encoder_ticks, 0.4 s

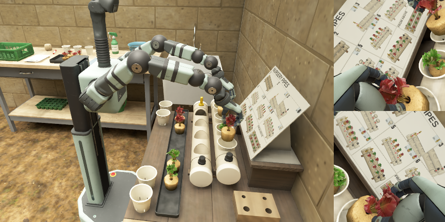R joints 135 10 9 68 6 -30 -17, 679 -222 265, 1 2 -100, 99 13 1, 31, tips 13 14 104, 18 58 105, 3 57 104, -11 52 102. L joints 129 -12 14 56 -1 -34 -5, 674 1 259, 1 -1 -100, -92 39 -1, 31, tips 12 -17 104, 18 -62 106, 4 -60 105, -10 -57 102. Torso joints 708. Base. Camera 507 -1084 796, -11 86 -50, 99 12 0
3586,2162,2152,2824,2116,1703,1853,31,13,14,104,18,58,105,3,57,104,-11,52,102,3517,1911,2202,2688,2037,1658,1987,31,12,-17,104,18,-62,106,4,-60,105,-10,-57,102,708,0,0,2048

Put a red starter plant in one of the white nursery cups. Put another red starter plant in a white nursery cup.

3541,2187,2150,2858,2093,1781,1845,16,14,28,102,18,46,102,3,55,104,-11,51,102,3479,1918,2198,2738,2033,1750,1984,17,13,-31,101,17,-53,104,3,-59,104,-10,-55,101,708,0,0,2048
